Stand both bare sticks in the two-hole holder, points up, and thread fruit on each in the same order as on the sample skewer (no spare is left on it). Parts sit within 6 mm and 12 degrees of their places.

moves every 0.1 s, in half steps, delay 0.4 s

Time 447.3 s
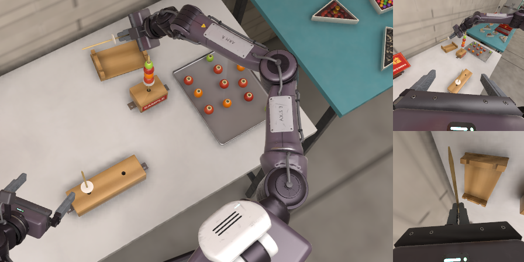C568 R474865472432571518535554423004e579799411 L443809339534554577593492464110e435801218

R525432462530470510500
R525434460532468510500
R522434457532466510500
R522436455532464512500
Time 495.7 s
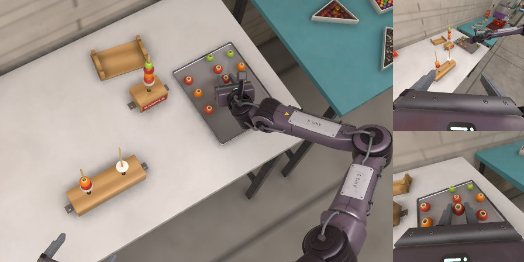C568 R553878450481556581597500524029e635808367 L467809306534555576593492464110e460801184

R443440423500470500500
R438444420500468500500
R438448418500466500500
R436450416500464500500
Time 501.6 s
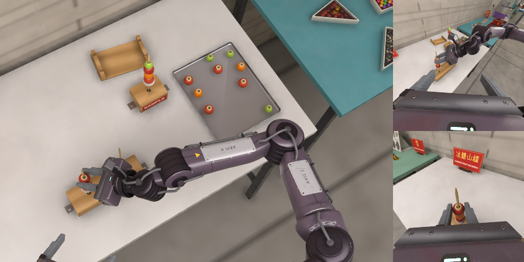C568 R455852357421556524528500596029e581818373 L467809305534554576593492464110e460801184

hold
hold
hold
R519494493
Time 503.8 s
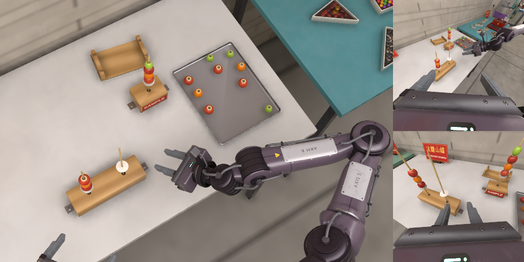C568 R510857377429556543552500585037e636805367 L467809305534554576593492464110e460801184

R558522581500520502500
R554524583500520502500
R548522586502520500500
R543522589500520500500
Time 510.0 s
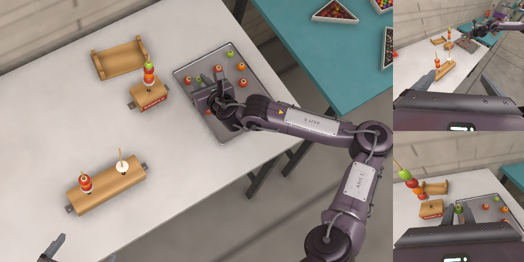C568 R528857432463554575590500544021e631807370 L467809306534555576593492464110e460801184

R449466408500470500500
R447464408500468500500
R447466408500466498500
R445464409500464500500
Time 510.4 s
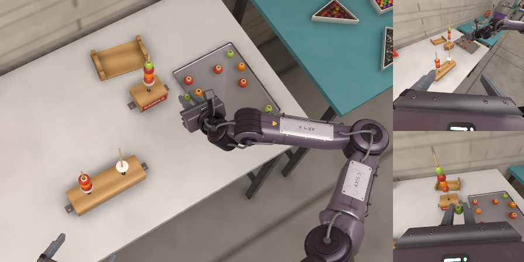C568 R519851414456554572585500552021e628807371 L467809306534555576593492464110e460801184

R443464411500464500500
R441466411500464500500
R439464412498464500500
R438464414500466500500
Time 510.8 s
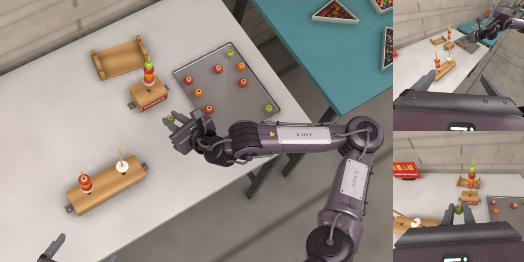C568 R507843394439554558569499572021e623807373 L467809306534555576593492464110e460801184

R436462416500468500500
R439464422500472500500e431494510
R442468431500478500500
R445470441500486500500
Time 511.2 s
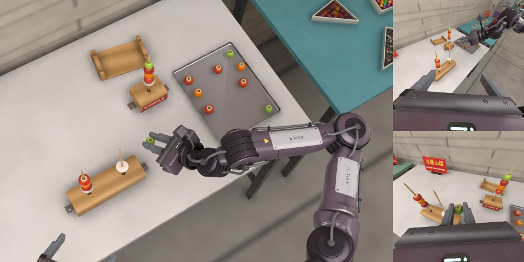C568 R493836375426555539547500588021e612808376 L467809306534555576593492464110e460801184

R444472449
R450476462
R465484479
R483492492
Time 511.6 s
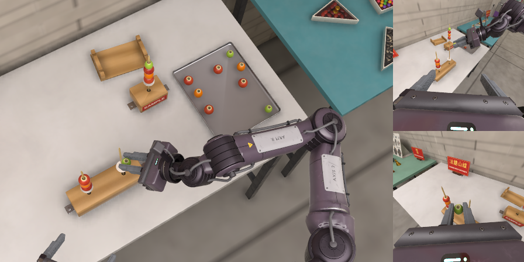C568 R479828359420555524529499596021e596807377 L467809305534555576593492464110e460801184

R496498499
hold
R504498499
hold
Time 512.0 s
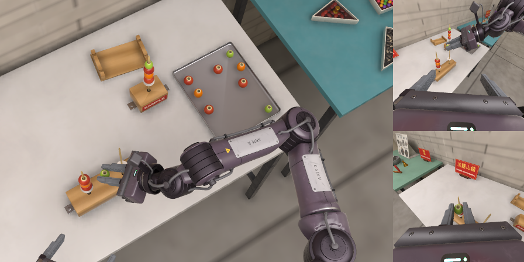C568 R469824352420555524528499596021e584805376 L467809305534554576593492464110e460801184

hold
hold
hold
hold
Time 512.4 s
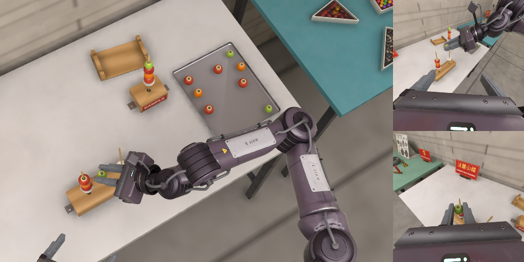C568 R468824352420555524528499596021e584805376 L467809305534554576593492464110e460801184

R506500503
hold
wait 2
R488498504
R471498508
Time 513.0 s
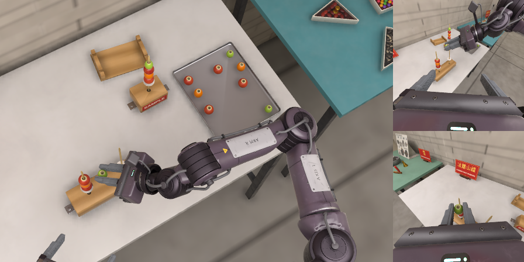C568 R469824352420555524528499596021e585806376 L467809305534554576593492464110e460801184

R461498511
R458498514498500502500
R461500513
R469506510
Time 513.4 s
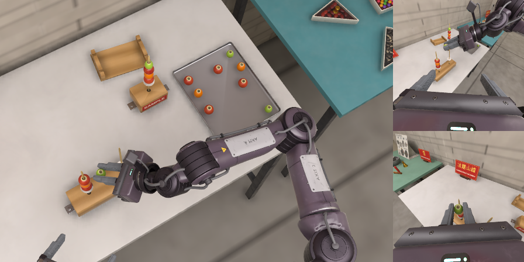C568 R465824353420555524528499596021e582806375 L467809305534554576593492464110e460801184

R482512504
R494518503500500500500
R500520500
R504520499
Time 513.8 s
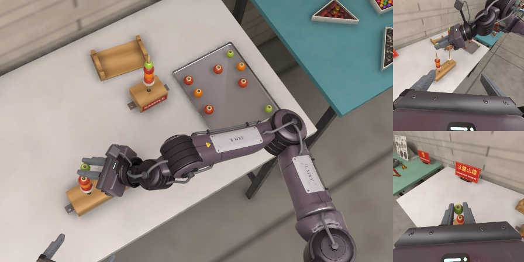C568 R456825356419554523528500596021e577806374 L467809305534554576593492464110e460801184

R504520499
R504522499
R502528500
R502534500
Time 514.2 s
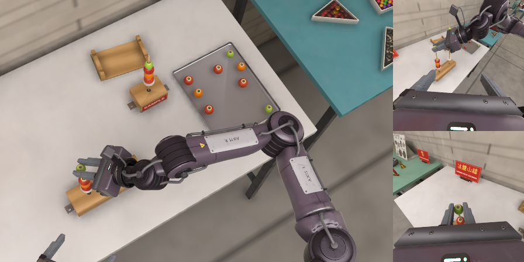C568 R455830357419555523528500596021e577808374 L467809305534554576593492464110e460801184

R504540499
R504544499
R504538499
R502522502500500500517
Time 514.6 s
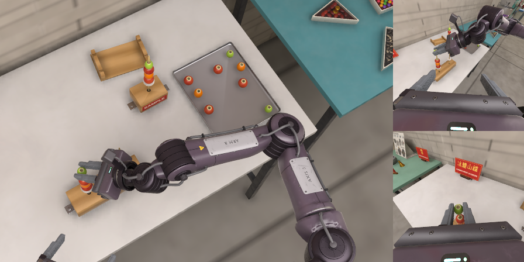C568 R455837356420555523528500596021e579811374 L467809305534554576593492464110e460801184

hold
R504500499
hold
hold
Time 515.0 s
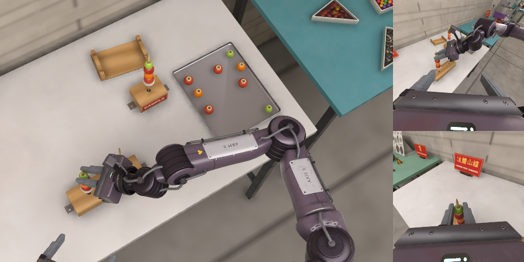C568 R455845357420555523528500596021e580815374 L467809305534554576593492464110e460801184

R502498500
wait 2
R520494495
R537490489500500500507
R549490487
R555490488
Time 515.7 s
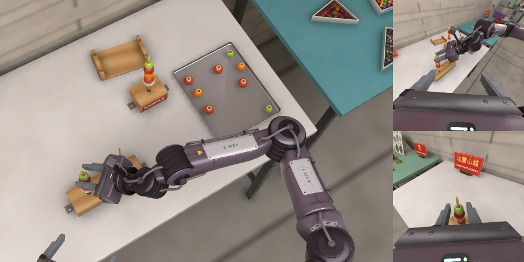C568 R455845357420555523528500596038e581815374 L467809305534554576593492464110e460801184

R560502498
R566516507
R577530518
R589540528
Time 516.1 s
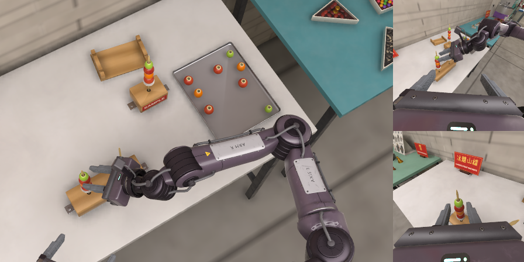C568 R463843354420555523528500596045e588814375 L467809305534554576593492464110e460801184

R590542534500504502500
R586542537500508502500
R585542543500514500500
R584542549500520498500
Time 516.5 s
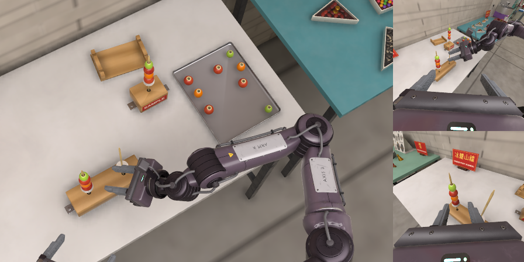C568 R479848357420555523528500596045e607814376 L467809305535554576593492464110e460801184

R584540553498524498500
R585540557498526500500
R585536561500528500500
R583534563500530498500
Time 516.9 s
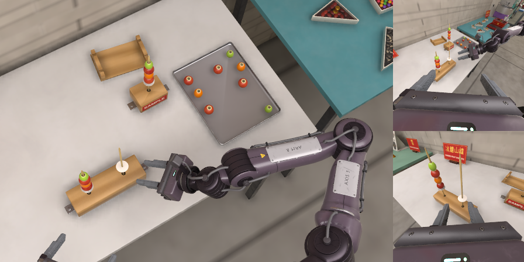C568 R498858366422555530536500593045e628810371 L467809305534554576593492464110e460801184

R582532565500532498500
R580532568500532500500
R581528572500532500500
R579526576500532498500
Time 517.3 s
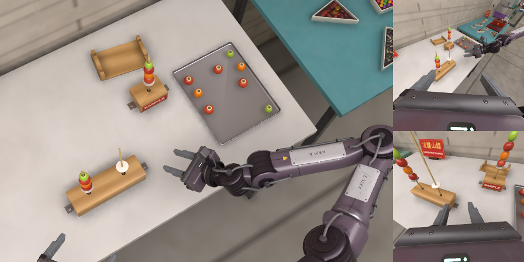C568 R517866379430556545555501584045e641803364 L467809306534554576593492464110e460801184

R575522576500532498500
R576520578500532500500
R572516581500530500500e509500495
R570516583500528498500
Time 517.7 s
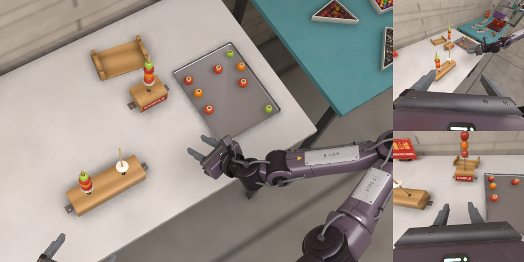C568 R535873395443556560573501568045e646798360 L467809306534555576593492464110e460801184

R564510586500528498500
R562510586498526498500
R556506585500522500500
R550504582500518500500
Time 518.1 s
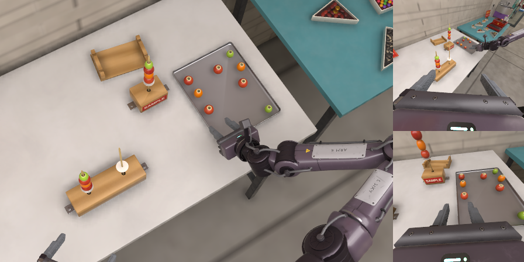C568 R551878414459557572587501549045e648797359 L467809306534555576593492464110e460801184

R541504577
R530504571
R519506550
R508506527
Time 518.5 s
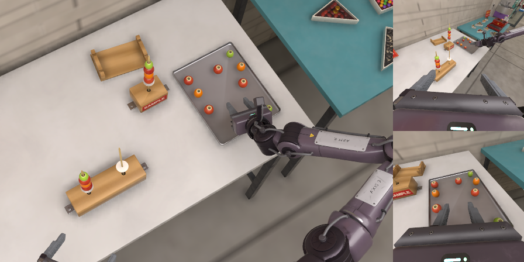C568 R565880433473558577595501532045e647798359 L467809306534555576593492464110e460801184

R501504510
hold
hold
hold
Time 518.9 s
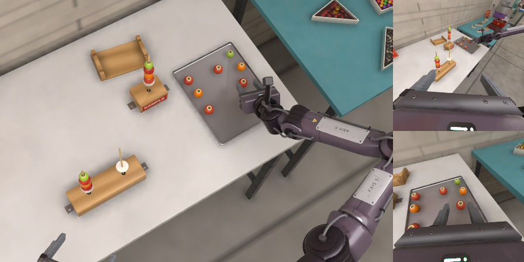C568 R570882447475558578595501530045e645800361 L467809306534555576593492464110e460801184

hold
hold
R499496494
R497496494
hold
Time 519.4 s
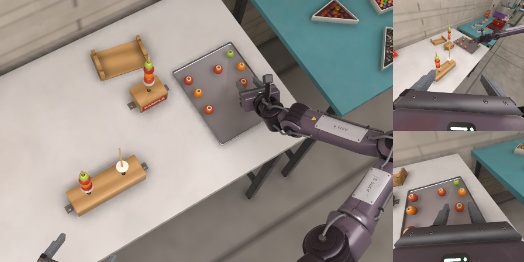C568 R570883448475558578595501530045e645800361 L467809306534555576593492464110e460801184

hold
hold
R501508504500502500500
R499516508
R495522511
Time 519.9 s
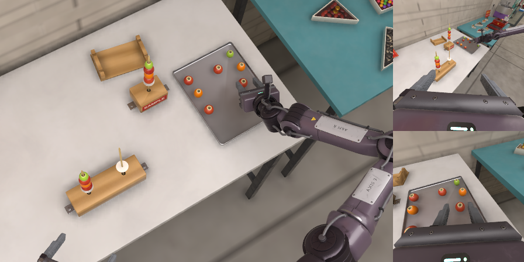C568 R570882447475558578595501530045e645800361 L467809306534555576593492464110e460801184

R498522514502500500500
R498524514
R498522512500500500497
R497516508500500500496
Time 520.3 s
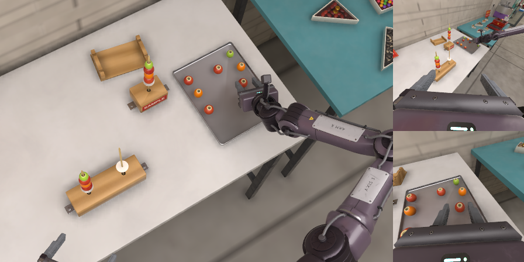C568 R569887450476558578596501529045e643802363 L467809306534555576593492464110e460801184

R497510506
R498506502
R502500500500500498497
hold
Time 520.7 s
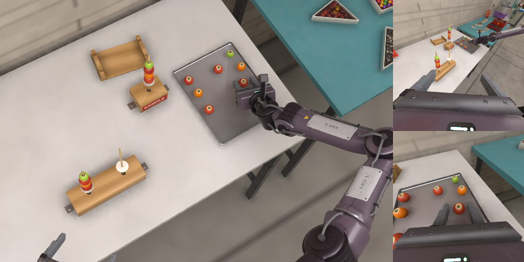C568 R569891453476558578596501529045e640805365 L467809306534555576593492464110e460801184

R500496498502502500497
hold
R499498496500500500497
hold
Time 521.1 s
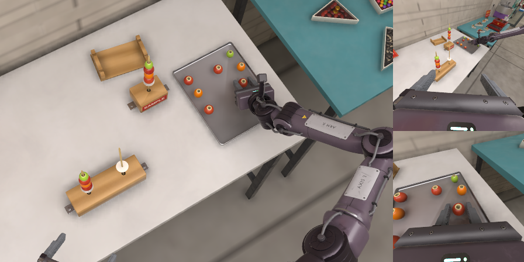C568 R569892454477558578596500529038e639806365 L467809306534555576593492464110e460801184

R500496498500500500497
hold
R500494498
R502478498500500502497
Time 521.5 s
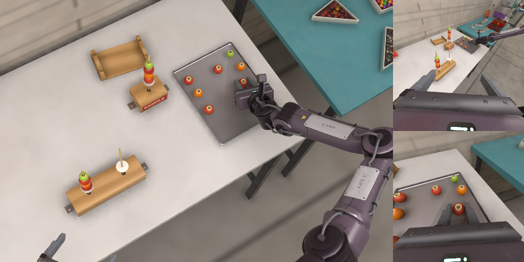C568 R569892454477558578596500528032e639806365 L467809306534555576593492464110e460801184

R502460498
R501446494
R501438490500498500500
R501436480500494500500
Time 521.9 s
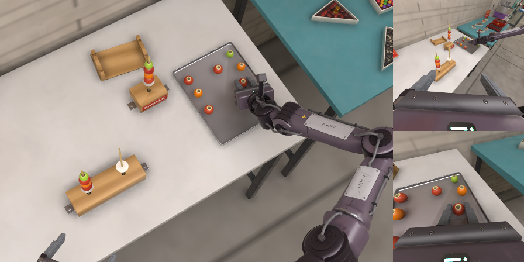C568 R569890454477558578596500528029e640806365 L467809306534555576593492464110e460801184

R499438464500488500500
R493434447502482500500
R489432433500476500500e541466460
R486430425500470500500e542470454
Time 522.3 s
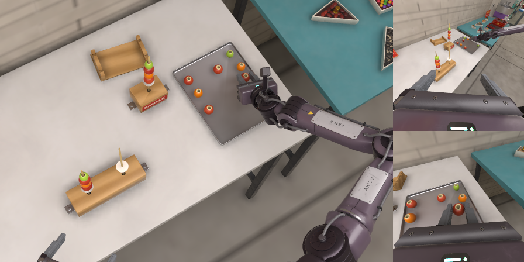C568 R569878451475558578595500531029e645800362 L467809306534555576593492464110e460801184

R481432420500466500500
R474436417500464500500
R470438415500464500500
R466442416500462500500
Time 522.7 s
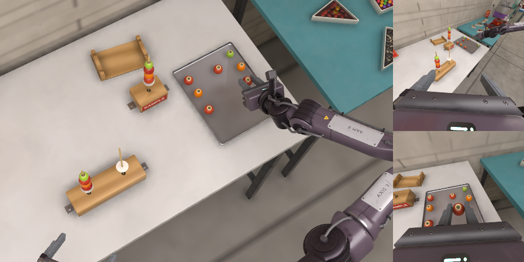C568 R566863438462557572588500547029e654791352 L467809306534555576593492464110e460801184

R462446418500462500500
R461450421500462500500e515494474
R457452421500464500500e510500483
R451454422500464502500e503502494
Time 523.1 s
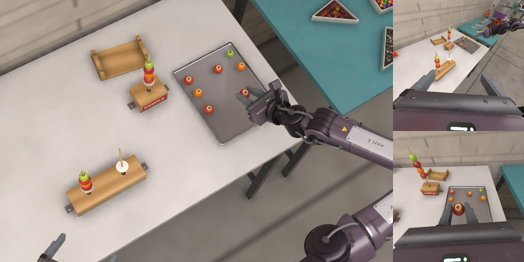C568 R560850420443557559572500569029e661784341 L467809306534555576593492464110e460801185

R449458424498466500500
R446460429500468500500
R442464431500470500500
R439466436500472500500
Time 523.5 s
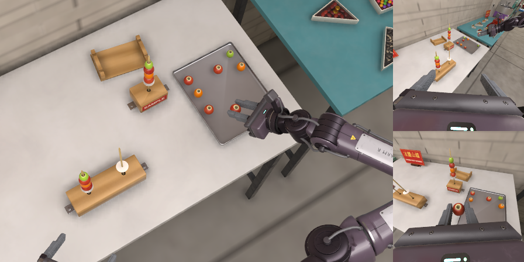C568 R550839402429557541550500587029e663783336 L467809306534555576593492464110e459801185

R435470438500474500500
R436476446498480502500
R437478454498486502500
R429478457
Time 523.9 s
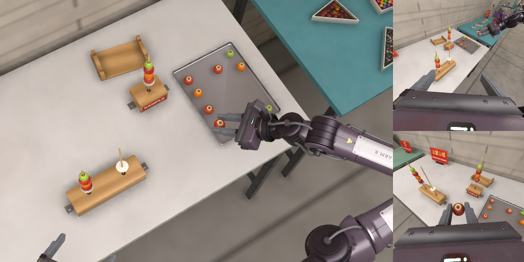C568 R537831387422558524529499596029e661785341 L467809306534555576593492464110e459801185

R418480459
R408484462
R405488467e376570582
R408492474e369556561
